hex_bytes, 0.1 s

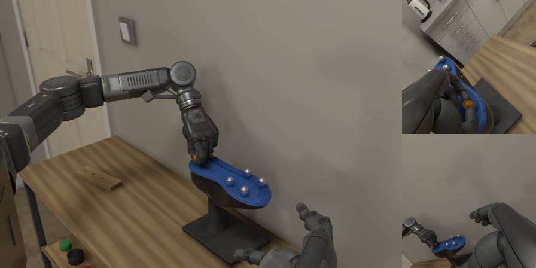R 82 429 562, -44 22 87, 84 -25 48, 96, tips 15 -12 123, 21 106 124, 4 106 125, -13 107 122, -28 104 102. L -42 580 1063, 0 100 -1, -39 1 92, 3, tips 18 -34 106, 18 -60 107, 6 -43 65, -10 -40 58, -21 -39 53. Base. Camera 785, -2 43 90, 100 6 0

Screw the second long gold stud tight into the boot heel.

800800800800800800000800800800800800800800800800800800800800800800800800800800800800FFA80C80E80D8017EB80E8007F37F5800800800800800800800800800
